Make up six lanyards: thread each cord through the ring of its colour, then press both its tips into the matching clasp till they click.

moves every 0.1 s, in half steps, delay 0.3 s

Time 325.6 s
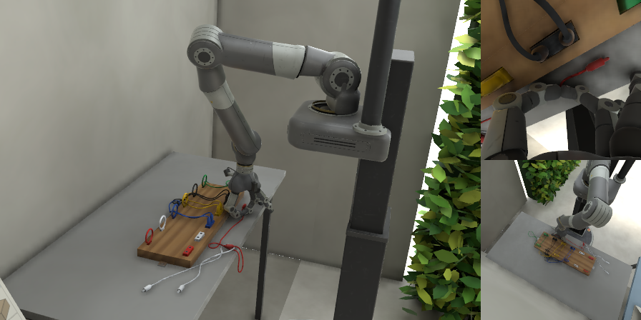C522 R512715650501600501577499563000t500489658i530618663m500507660r470612667e478560612

Rr500494503
Ri500492506r500497501
hold
R500498500r500498501
R500492500r500497501
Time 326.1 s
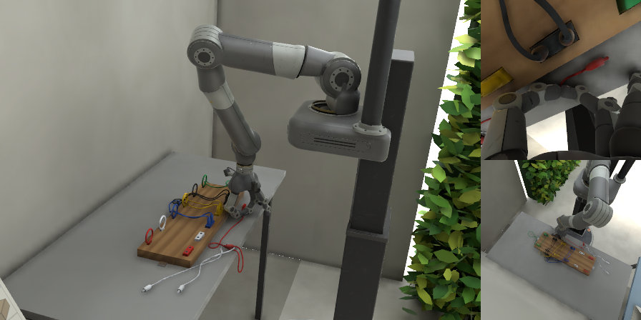C522 R512715650501600501577499563000t500489658i530617664m500507660r470599675e478560612

R500482498i500492506
R502472499i500492505
R506462499
R509456498i500498501
R507464497i500497502e509460504
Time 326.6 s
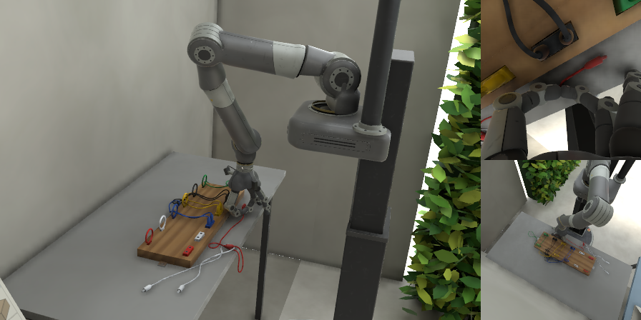C522 R512712649501600501577499564000t500489658i530611668m500507660r470595676e478558612

R505476497i500496502e507472504
R504488499i500496502e503486503
Ri500498501e501496502
Ri500497501
hold
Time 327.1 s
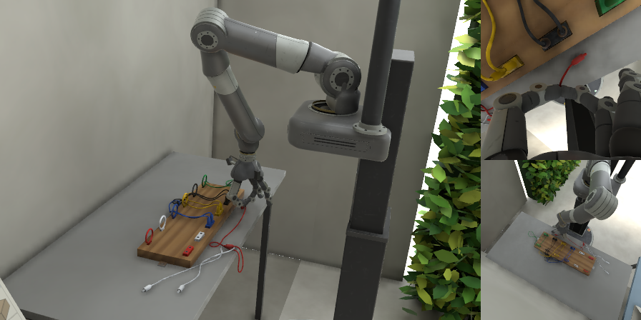C522 R514703649500600500577500563000t500489658i530604673m500507660r470594676e481548613

hold
Ri500496501
Ri500496502
hold
hold
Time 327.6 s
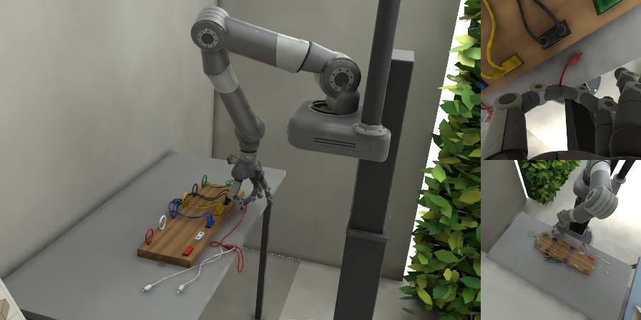C522 R514702649500600500577500563000t500489658i530599675m500507660r470594676e481547613

hold
hold
hold
hold
hold
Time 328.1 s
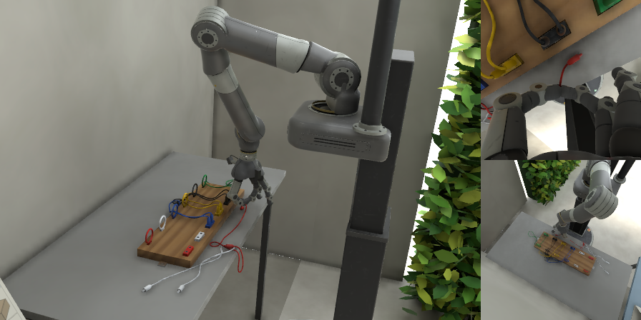C522 R514702649500600500577500564000t500489658i530595676m500507660r470594676e481547613

hold
hold
hold
hold
hold
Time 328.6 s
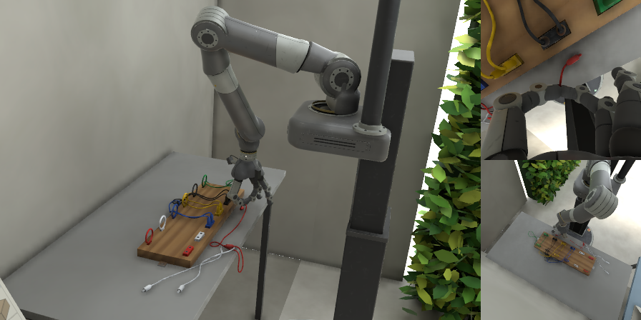C522 R514702649500600500577500564000t500489658i530595676m500507660r470594676e481547613

hold
hold
hold
hold
hold
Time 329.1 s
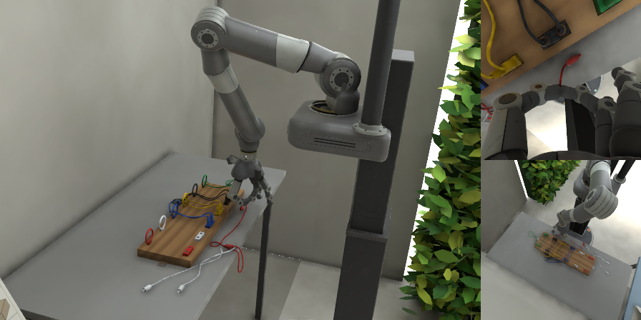C522 R514702649500600500577500564000t500489658i530595676m500507660r470594676e481547613

hold
hold
hold
hold
hold
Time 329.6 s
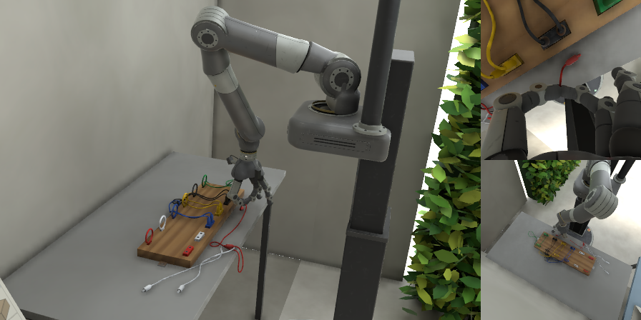C522 R514702649500600500577500564000t500489658i530595676m500507660r470594676e481547613

hold
hold
hold
hold
hold
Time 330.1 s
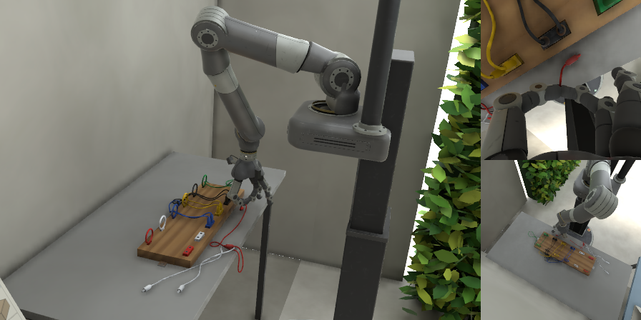C522 R514702649500600500577500564000t500489658i530595676m500507660r470594676e481547613

hold
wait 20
R497496495500496500500
R496490491500494500500
R492482480500490500500
R491474469500486500500
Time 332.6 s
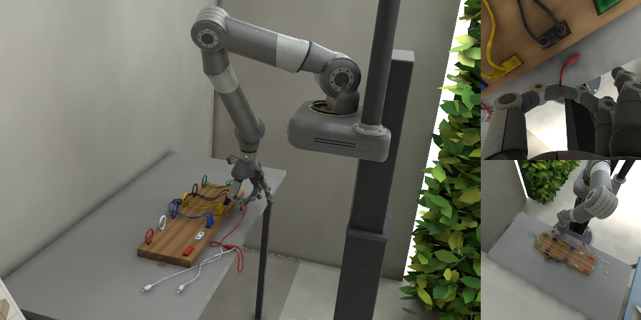C522 R514702649500600500577500564000t500489658i530595676m500507660r470594676e481547613

R485464458500480500500
R481456448500476500500
R478448437500470500500
R476440429500466500500
R474436426500464500500e562406463
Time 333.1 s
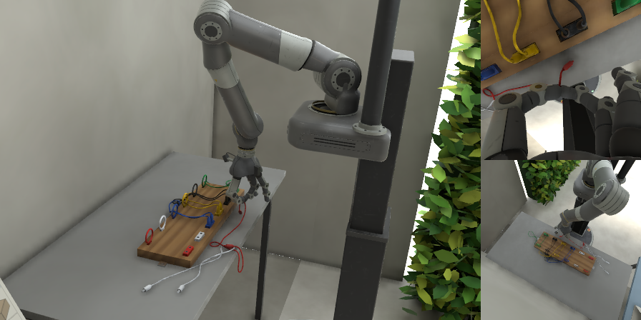C522 R512696642500600500569500572000t500489658i530595676m500507660r470594676e484540605

R476434429500464500500e570402484
R475434430498464500500e573406505
R479436433499466498500e571412531
R479446448500472498500e561432531
R482458463500478500500e548458499
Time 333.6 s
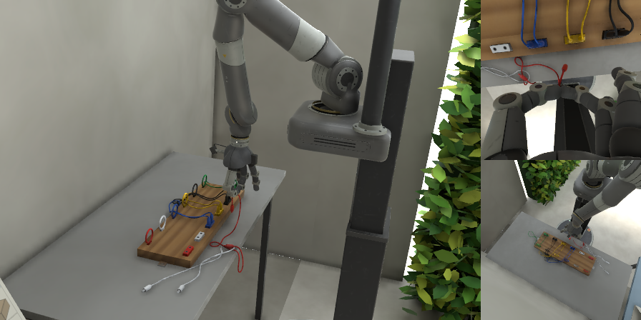C522 R505679623500600501542500591000t500489658i530595676m500507660r470594676e499517592

R487466466498482500500e543474467
R490466465498482500500e544478455
R487458460498478500500e553474457
R484448455500474500500e566468462
R483442451500470500500e572466472
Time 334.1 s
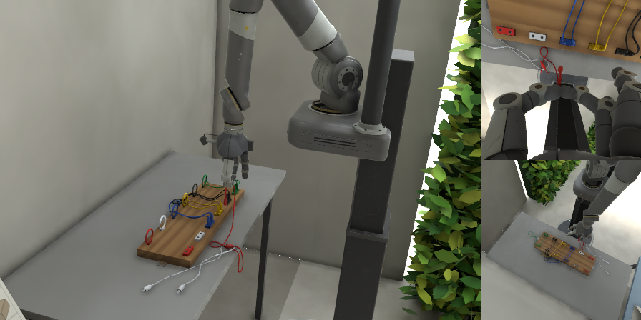C522 R500665609500600501518500598000t500489658i530595677m500507660r470594676e516500592

R482436444500468498500e574466481
R480430444500466498500e577468489
R481424450500464500500
R484422455500464500500
R486420464500464498500
